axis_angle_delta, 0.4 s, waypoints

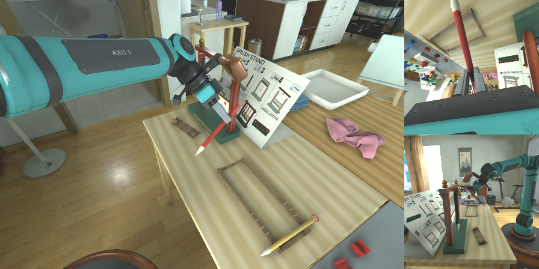R 659 -46 219, 24 -61 -76, 69 66 -31, 12. Camera 250 -283 571, 58 47 -67, 62 -78 -1

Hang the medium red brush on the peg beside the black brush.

position: 3.6 14.8 3.6; rotation: -0.46 -0.88 -0.07 26.4; gripper: 0.0
